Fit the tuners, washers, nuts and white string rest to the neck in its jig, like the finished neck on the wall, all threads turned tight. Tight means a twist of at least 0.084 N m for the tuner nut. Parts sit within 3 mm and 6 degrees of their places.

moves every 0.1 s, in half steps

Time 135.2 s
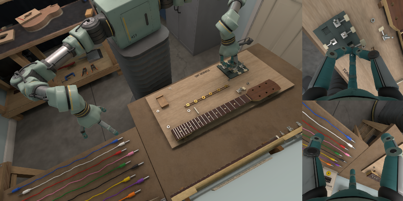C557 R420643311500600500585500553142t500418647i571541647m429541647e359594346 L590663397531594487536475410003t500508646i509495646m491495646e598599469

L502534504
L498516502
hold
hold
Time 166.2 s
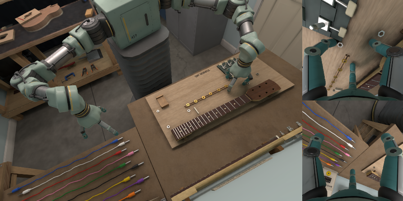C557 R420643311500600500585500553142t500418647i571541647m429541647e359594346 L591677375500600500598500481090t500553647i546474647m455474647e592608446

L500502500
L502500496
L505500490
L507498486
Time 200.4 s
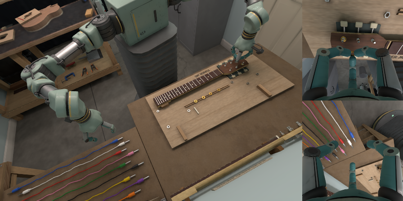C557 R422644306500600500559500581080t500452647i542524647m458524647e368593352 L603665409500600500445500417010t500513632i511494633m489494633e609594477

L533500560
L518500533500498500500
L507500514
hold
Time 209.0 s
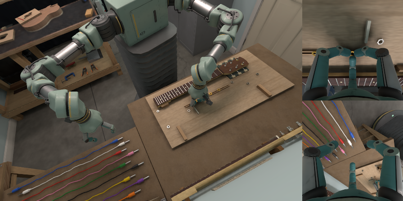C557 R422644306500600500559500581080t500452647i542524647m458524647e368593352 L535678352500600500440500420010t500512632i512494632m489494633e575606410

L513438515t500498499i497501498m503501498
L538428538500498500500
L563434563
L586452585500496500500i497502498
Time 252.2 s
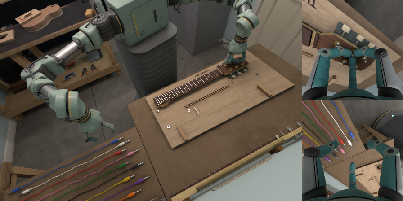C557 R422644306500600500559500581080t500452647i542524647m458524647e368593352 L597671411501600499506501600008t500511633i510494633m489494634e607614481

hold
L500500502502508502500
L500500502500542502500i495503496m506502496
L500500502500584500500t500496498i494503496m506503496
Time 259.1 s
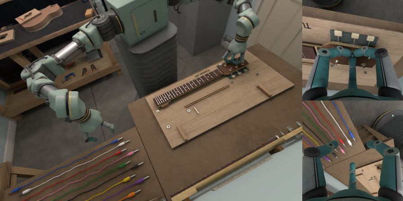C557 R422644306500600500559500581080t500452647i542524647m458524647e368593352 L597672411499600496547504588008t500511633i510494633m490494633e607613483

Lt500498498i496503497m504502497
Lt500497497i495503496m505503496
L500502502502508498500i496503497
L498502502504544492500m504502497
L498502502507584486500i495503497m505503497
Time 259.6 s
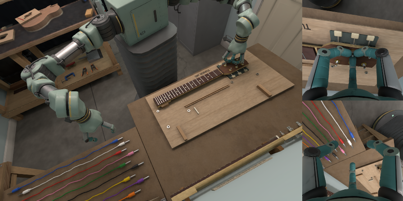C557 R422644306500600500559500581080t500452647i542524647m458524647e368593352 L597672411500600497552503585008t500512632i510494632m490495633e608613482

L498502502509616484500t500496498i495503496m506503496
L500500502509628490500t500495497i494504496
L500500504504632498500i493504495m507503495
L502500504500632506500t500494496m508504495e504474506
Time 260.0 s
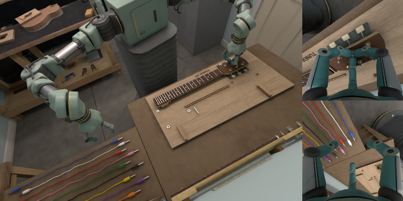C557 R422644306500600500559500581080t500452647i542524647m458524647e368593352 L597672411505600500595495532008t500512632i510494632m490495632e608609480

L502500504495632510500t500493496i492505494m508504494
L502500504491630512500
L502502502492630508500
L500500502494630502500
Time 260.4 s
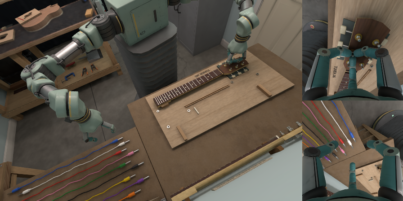C557 R422644306500600500559500581080t500452647i542524647m458524647e368593352 L597672411497600495590501457008t500512632i510494632m490494633e609606483

L500500502500630492500
L498500502505630482500
L498502502509628478500
L498502502509628480500
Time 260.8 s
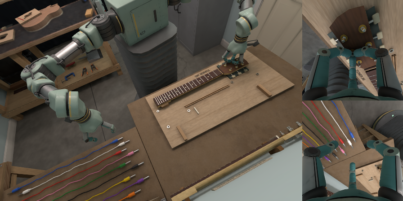C557 R422644306500600500559500581080t500452647i542524647m458524647e368593352 L597672411502600498535497407008t500512632i510494632m490494632e609602481

L500502502509628486500
L500500502506630496500
L502502504500630506500
L502502504495630514500
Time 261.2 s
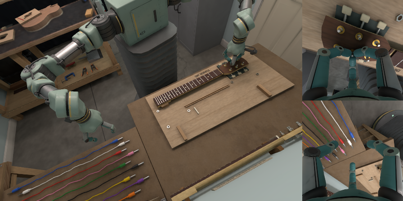C557 R422644306500600500559500581080t500452647i542524647m458524647e368593352 L597672411505600498461500408008t500511632i510494632m490494632e609599479

L502500504493630514500e501482516
L502500504491630510500
L500500502494628500500
L500502502498628492500
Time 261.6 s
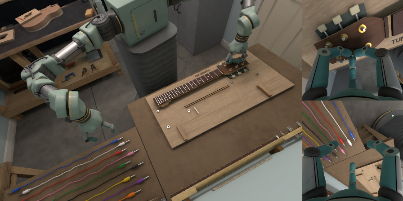C557 R422644306500600500559500581080t500452647i542524647m458524647e368593352 L597672411496600494409494460008t500512633i510494632m490494632e609596482

L498502502505628480500
L498502502511630475500
L498502502513630477500
L498502502511630485500
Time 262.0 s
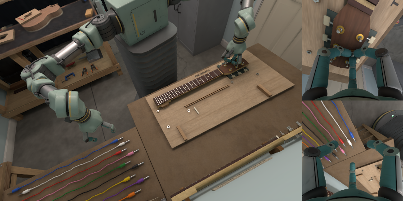C557 R422644306500600500559500581080t500452647i542524647m458524647e368593352 L597672411506600499406506534008t500511632i510494632m490494632e609592477

L500500502506628498500
L502500502502622508500
L502500502500586508500
L500500502500546506500
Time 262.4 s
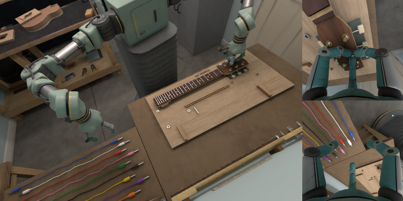C557 R422644306500600500559500581080t500452647i542524647m458524647e368593352 L597672411503600497450504587008t500511632i510494632m490494632e609590477

L500500502
L500500502500504500500
hold
hold
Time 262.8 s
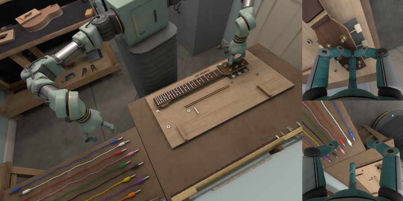C557 R422644306500600500559500581080t500452647i542524647m458524647e368593352 L597672411503600497457504590008t500511632i510494632m490494632e609590478

L500498502t500495497i493505495m506504496
L500494502500490500500t500498499i498502499m502501499
L500490502498450502500t500501500i501500500m499500500
L500486502498404504500t500502500i502499500m498499500
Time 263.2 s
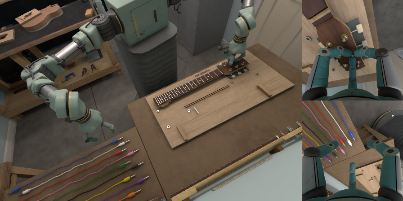C557 R422644306500600500559500581080t500452647i542524647m458524647e368593352 L597671411503600497444504583008t500512632i511494632m489494633e609590478

L500488502496368504500
L500492504496356504500t500502500
L500496504496352504500e500516500
L500498502496352506500
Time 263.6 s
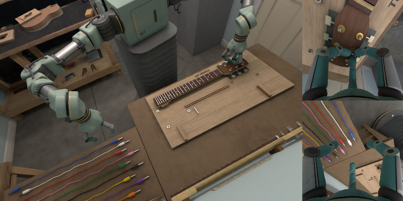C557 R422644306500600500559500581080t500452647i542524647m458524647e368593352 L597670411502600497401503514012t500514632i512493632m488493633e609593479

L500498502496352506500
L500498502496352506500
L498498502498352506500
L498498502498352506500
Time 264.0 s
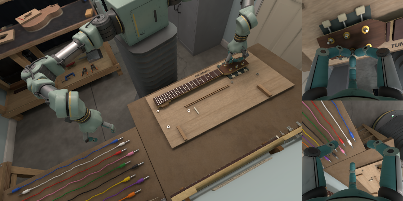C557 R422644306500600500559500581080t500452647i542524647m458524647e368593352 L597670411502600497426499433012t500514632i512493632m488493633e609596480

L500498502498352506500
L500498502498352504500
L500498502498352504500
L500498502498352504500e500514502
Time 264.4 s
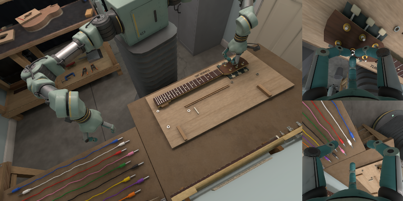C557 R422644306500600500559500581080t500452647i542524647m458524647e368593352 L597670411501600497503497400012t500514632i512493632m488493633e609600481

L500498502498352506500
L500498502498352506500
L498498504498352506500
L500498504498352506500
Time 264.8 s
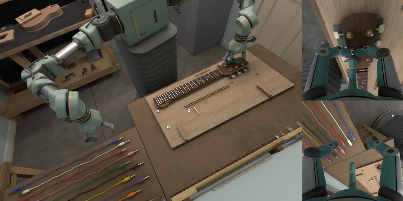C557 R422644306500600500559500581080t500452647i542524647m458524647e368593352 L597670411501600497579497438012t500514632i512493632m488493633e609603482

L500498502498352506500
L500498502498352506500
L500498502500352506500
L498498502500352506500
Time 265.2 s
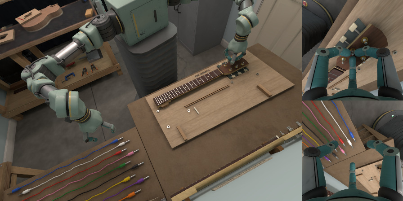C557 R422644306500600500559500581080t500452647i542524647m458524647e368593352 L597670411500600496598500521012t500514632i512493632m488493633e609607483

L500502502500352506500
L500504502500360506500
L500508502500400504500
L500510502t500496500i496502500m504502500
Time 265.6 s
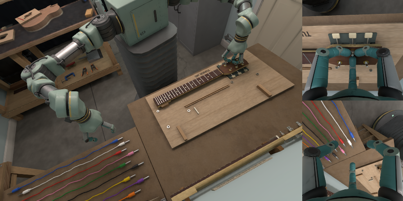C557 R422644306500600500559500581080t500452647i542524647m458524647e368593352 L597671411500600496559503581012t500514632i512493632m488493633e608611483

Lt500495500
Lt500495500i496502500m504502500
L498500502500500500500t500500499i499501499m501501499
Lt500498497i495503496m505503496
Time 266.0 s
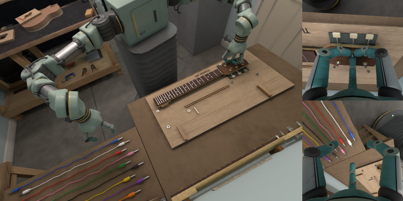C557 R422644306500600500559500581080t500452647i542524647m458524647e368593352 L597672411500600496556503583008t500512633i510494633m490494633e608612483

Lt500497497
L500502502500508498500
L498500504505542490500i495502497
L498500502511582483500
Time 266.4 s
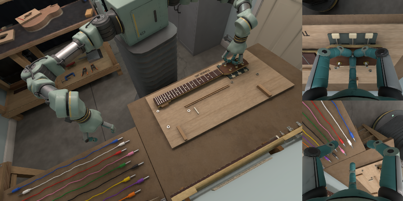C557 R422644306500600500559500581080t500452647i542524647m458524647e368593352 L597672411503600497565500576008t500512632i510495632m490494633e608612482

L498500502513612483500e505470472
L500502502511624489500
L500502504504628502500t500496497i494502496m506503496
L502500504497630512500
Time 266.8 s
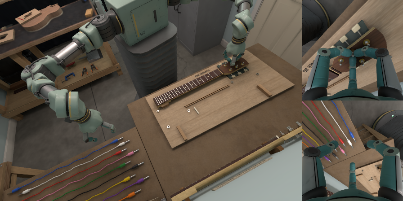C557 R422644306500600500559500581080t500452647i542524647m458524647e368593352 L597672411507600498599494515008t500512632i510495632m490495632e609607480

L502500504493630518500t500494496i492503495m507504495
L502500504489630517500
L502500504491628510500t500493496i491504494m509505494
L500500502494628498500
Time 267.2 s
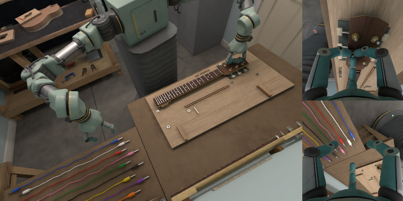C557 R422644306500600500559500581080t500452647i542524647m458524647e368593352 L597672411495600494583501444008t500512632i510494632m490494633e609605484

L498502502501628484500
L498502502507628474500
L498502502511628473500e502472458
L498502502513628477500
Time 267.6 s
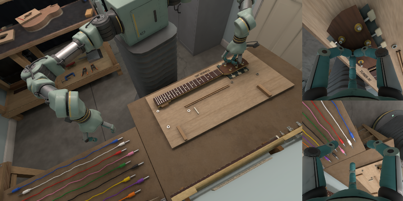C557 R422644306500600500559500581080t500452647i542524647m458524647e368593352 L597672411505600498522497403008t500512632i510494632m490494632e609602480

L500502502511628487500
L500502502508628496500
L502502504499628510500
L502502504493630520500
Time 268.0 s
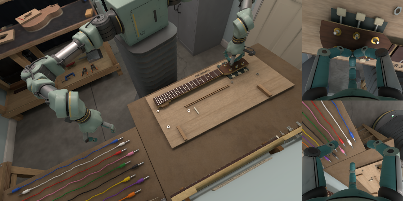C557 R422644306500600500559500581080t500452647i542524647m458524647e368593352 L597672411504600497450500413008t500511632i510494633m490494632e609598479

L504502504489630519500
L502502504489630511500
L500502502494628498500
L498502502499628486500
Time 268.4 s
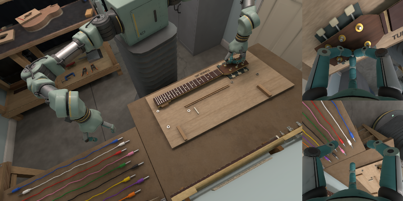C557 R422644306500600500559500581080t500452647i542524647m458524647e368593352 L597672411495600493405493471008t500512632i510494632m490494632e609597483

Re506500496 L498502502507628474500e500472462
L498502502514628469500
L498502502515628473500
L498502502515628483500
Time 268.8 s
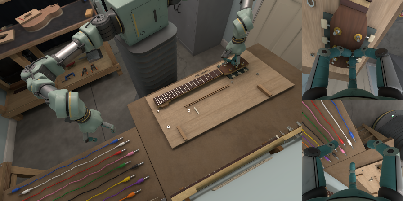C557 R422644306500600500559500581080t500452647i542524647m458524647e368593352 L597672411508600499410508543008t500511632i510494632m490494633e609591477

L500502502508628498500
L502502504501622510500
L502502504499588512500
hold
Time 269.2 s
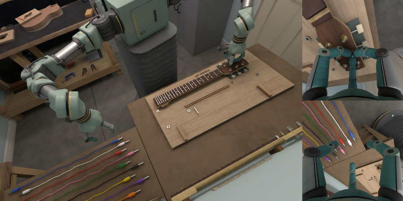C557 R422644306500600500559500581080t500452647i542524647m458524647e368593352 L597672411504600497453505588008t500511632i510494632m490494633e609589477

hold
hold
hold
L500498502t500495497i493504496m507504495
L500496502500492502500t500498499i498501499m503502499
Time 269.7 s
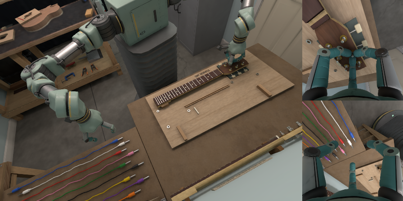C557 R422644306500600500559500581080t500452647i542524647m458524647e368593352 L597672411503600497456504590008t500511632i510494632m490494633e609589477

L500490502498452502500t500501500i501500500m499500500
L500486502496406504500t500502500i502499500m498499500
L500486502494370506500t500502500
L500490504496356506500
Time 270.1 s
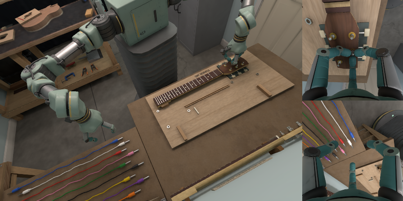C557 R422644306500600500559500581080t500452647i542524647m458524647e368593352 L597671410503600496416504554011t500513632i512493632m488493633e609590479

L500494504496352506500t500501500m499499500
L500498502496352506500t500501500
L500498502496352506500e500516502
L500498502496352506500
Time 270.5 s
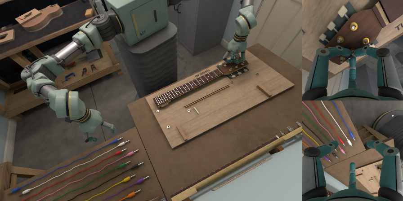C557 R422644306500600500559500581080t500452647i542524647m458524647e368593352 L597670411502600496404501471013t500514632i512493633m488493633e609594480

L500498502496352506500
L500498502496352506500
L500498502496352506500
L500498502496352508500
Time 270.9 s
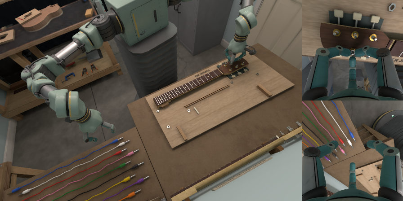C557 R422644306500600500559500581080t500452647i542524647m458524647e368593352 L597670410502600496461497408013t500514632i512493633m488493633e609597481

L500498502496352508500
L500498504496352508500
L498498504498352506500e500514502
L498498502498352506500
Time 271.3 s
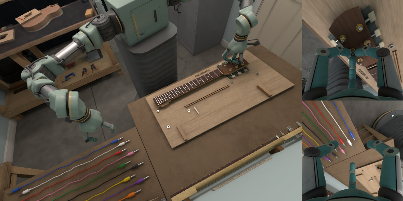C557 R422644306500600500559500581080t500452647i542524647m458524647e368593352 L597670411501600495546495411013t500514632i512493633m488493633e609601482

L498498502498352508500
L500498502498352508500
L500498502498352508500
L500498502500352508500
